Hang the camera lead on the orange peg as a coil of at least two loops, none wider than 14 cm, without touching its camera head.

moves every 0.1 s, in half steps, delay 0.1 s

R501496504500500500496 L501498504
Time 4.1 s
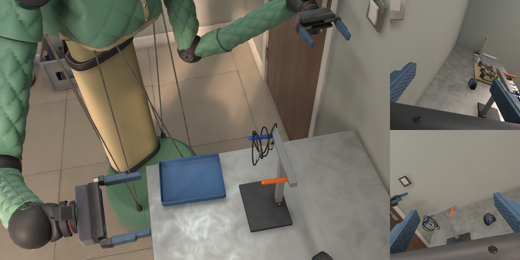C549 R459680357598507521519521404110e335738429 L585704502527507404404492473110e473770592

R506502511498498500500
R517510523496494503489
R533520540493490506500
R546528554489486508491
R556536564487482509500
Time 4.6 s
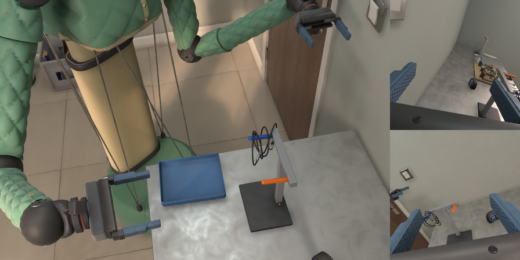C549 R464684363596511526524518405090e336738429 L585704502527507404404492473110e473770593

R561540571487480509492e533506491
R564544575488480511500e537506492
R562544573486480511491e536502489
R561542571486480511500e538500486
R562542573486480511491
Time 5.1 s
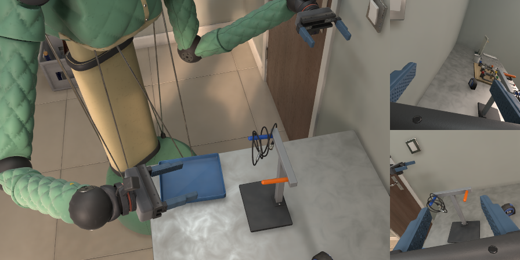C549 R481696381588523541540509409073e342739428 L585704502527507404404492473110e473770592

R561542571486480509500
R561544571487478509492
R561544571488478511500e554502487
R562544573486480511493e559504488
R559540568486482511500e557502489
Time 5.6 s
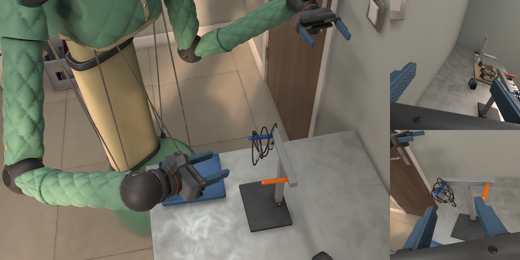C549 R498709400576536554557503418049e353740425 L585704502527507404404492473110e473770593

R554538565487482509496
R543528551491486508500
R530520537493490506500
R517510523495494503500
hold
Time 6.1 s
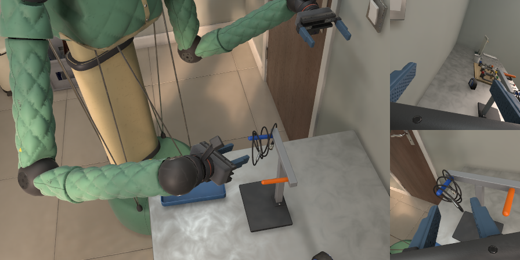C549 R510718414566547559567500426045e364740423 L585704502527507404404492473110e473770592

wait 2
L498498502
hold
R499496504
R499494506
hold
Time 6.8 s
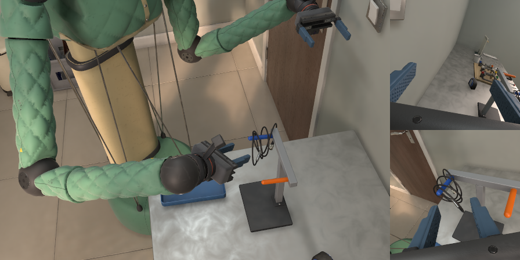C549 R510718414565547559567500426045e365740423 L585704502527507404404492473110e473770593

hold
R501498504500498500500
R507506507498494500500
R514514509496488501500
R524526516495482503500
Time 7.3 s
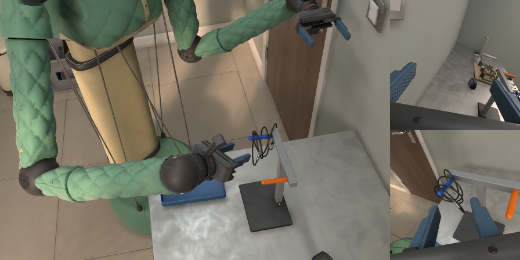C549 R510718415564547560569500427045e366740422 L585704502527507404404492473110e473770593

R531534520493476504500
R535540523491474504500
R536542527491474504500e566494495
R534540536495482503500
R531536545496492503500
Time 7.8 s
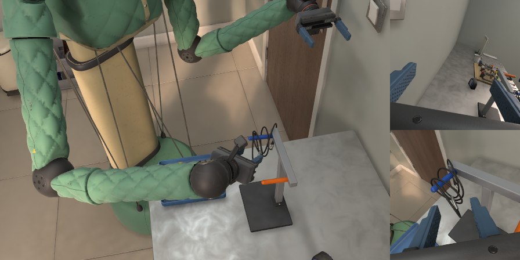C549 R519728419549553569583498444045e378738420 L585704501527507404404492473110e473770592

R528532545
R525528544
R522524536
R518518527
R513516522
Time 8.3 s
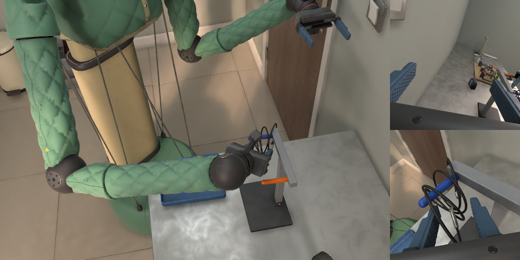C549 R527738431545555570585498447045e384741424 L585704502527507404404492473110e473770593

R510512520
R505506513
R501498506
hold
R498496502500500498460
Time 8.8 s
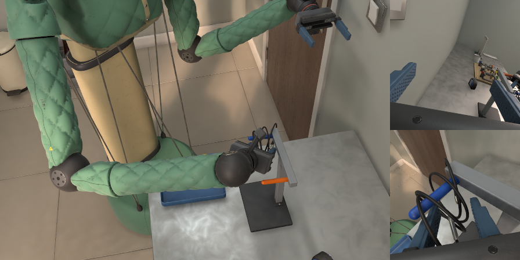C549 R529741434545555570585498447045e386743426 L585704502527507404404492473110e473770593

R498498500500500500460e509502506
R498498500500500500460
R498496502500500500465
hold
hold
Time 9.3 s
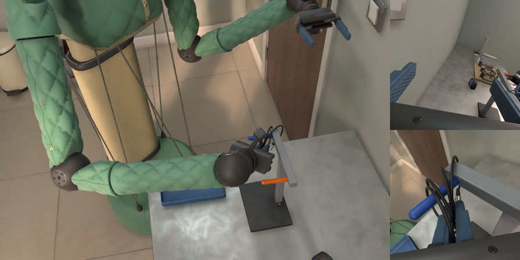C549 R529741435546555570585498447004e386743427 L585704502527507404404492473110e472770593

hold
hold
hold
hold
hold
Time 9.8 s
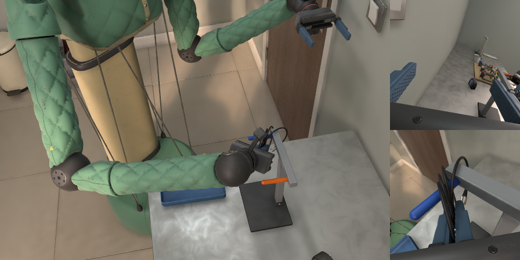C549 R529741435546555570585498447004e386743427 L585704502527507404404492473110e472770593

hold
hold
hold
hold
R496496501500494500500
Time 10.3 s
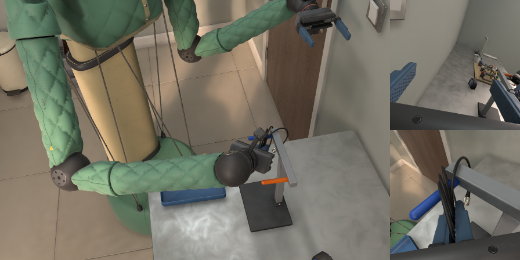C549 R529741435546555570585498447004e386743427 L585704502527507404404492473110e473770593

R492494502500488500500
R490492502500486500500
R488492502500486500500
R486492503500484500500
R488492502500484500500
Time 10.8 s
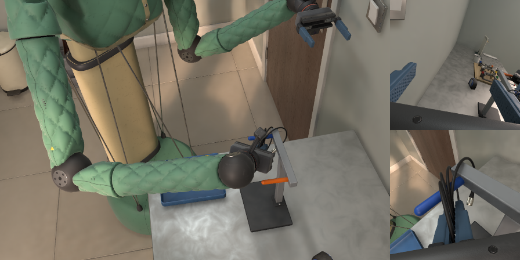C549 R528740435539555574589498455004e388741425 L585704502527507404404492473110e473770593

R488492502500484498500
R486492503500484500500
R473490499498484500500
R456486495498486500500
R441484490500488500500
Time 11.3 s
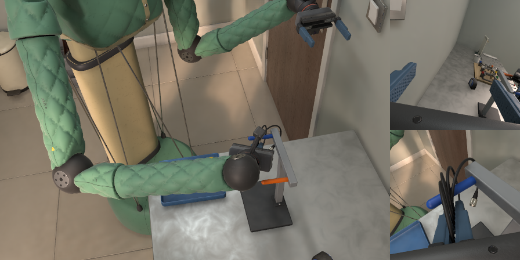C549 R523738435527555579595498469004e389738422 L585704502527507404404492473110e472770593

R432484487e462498491
R423486485e444502495
R419488482500504500500e430500496
R424486468500508500500
R440488455502510500500
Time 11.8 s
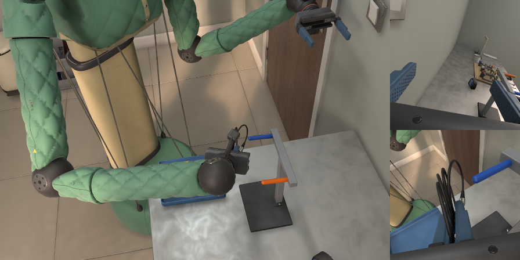C549 R505735430525555580596497472004e374738419 L585704502527507404404492473110e473770593

R484492432502510500500
R523496414502510500500
R545496407500508500500
R547498409500510500500e563478477 L503500504
R543496412500510500500e563478479
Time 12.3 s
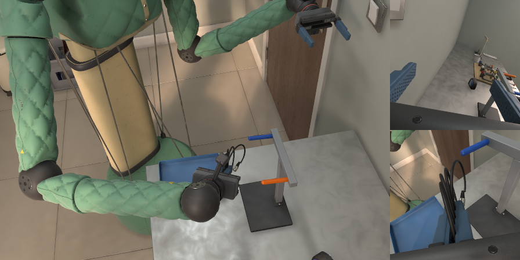C549 R503734411532554578593498464004e372733414 L585704501527507404404492473110e473770592

R536496425500508500500e557478480
R527494443498506500500
R519496462498504500500 L498496502
R509498484
R504496497
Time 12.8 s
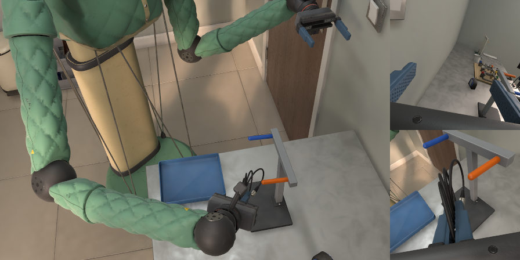C549 R512734391536554576591498458004e383728410 L585704502527507404404492473110e473770593

R501496504500502500500
L499498504
hold
hold
R500498502
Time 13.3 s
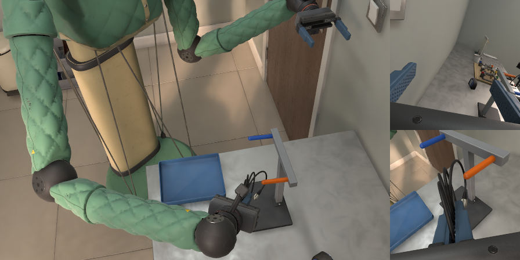C549 R512734391537554576590498457004e383727409 L585704502527507404404492473110e473770593

hold
hold
hold
hold
R518496507500500498500
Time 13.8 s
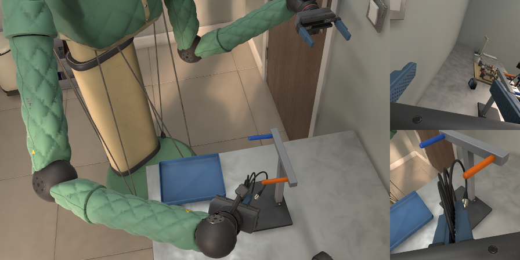C549 R513734391537554576590498457004e383727409 L585704502527507404404492473110e473770593

R538496509
R555498511
R560500512
R564502512 L501498504
R562504512
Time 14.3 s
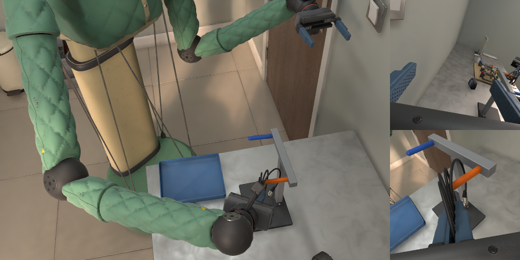C549 R523734392537553576590497457004e392726410 L585704502527507404404492473110e473770593

R549506511
R533514510
R518518511
R506522509
R499512504 L498496500
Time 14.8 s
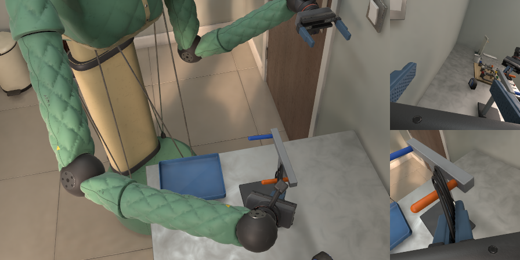C549 R535738395537553576590497457004e403725411 L585704502527507404404492473110e472770593

hold
hold
R500498502
hold
R498496502
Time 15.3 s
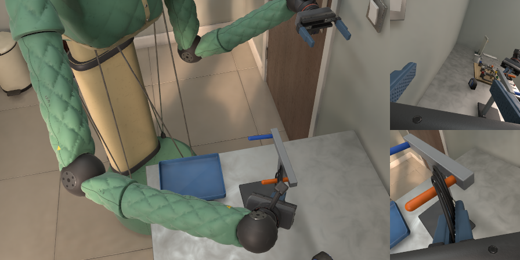C549 R535740395538553576590497457004e403726412 L585704502527507404404492473110e473770593

hold
R498496500500500500524 L498498502
hold
hold
hold
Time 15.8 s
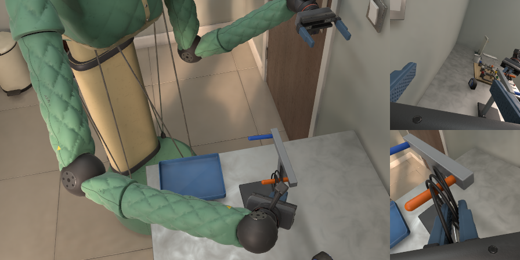C549 R535740395538553576590497457022e403726412 L585704502527507404404492473110e473770593

R498496500
R492488491e516494499
R485480478
R481472465
R477466458
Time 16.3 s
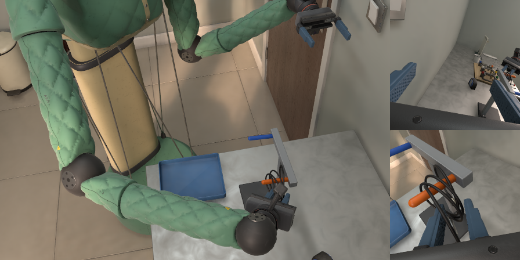C549 R534738392538553576590497457028e402725411 L585704502527507404404492473110e472770593

R472462455
R469462459500504500510
R462456463500514500500
R454452466500522500519
R451452469500524500500e452506495
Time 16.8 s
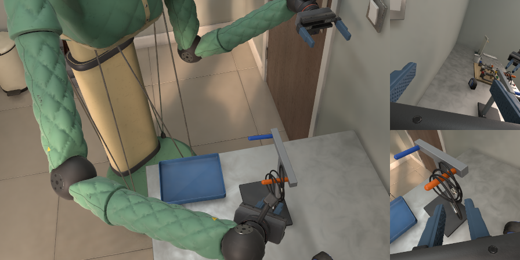C549 R526729381541553574588498453038e397721406 L585704502527507404404492473110e472770593

R454456473500524500503
R466468482500518500500
R480478490500512500500
R491490496 L503500504
R498494500
